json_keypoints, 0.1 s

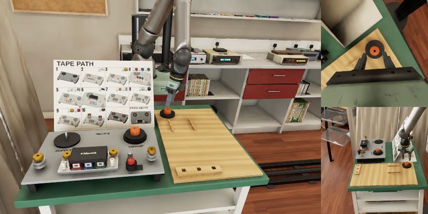R 354 101 82, -8 -16 -98, -86 50 -1, 47. Base. Camera 1234 -108 509, -88 17 -45, 16 99 5
{"arm": {"points": [364.0, 120.2, 200.3, 382.9, 84.4, 82.5, 325.1, 118.1, 81.9]}, "base": [0.0, 0.0, 0.000]}

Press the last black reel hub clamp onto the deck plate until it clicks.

{"arm": {"points": [363.0, 121.0, 194.0, 381.9, 85.0, 76.2, 323.9, 118.3, 75.7]}, "base": [0.0, -0.1, 0.000]}
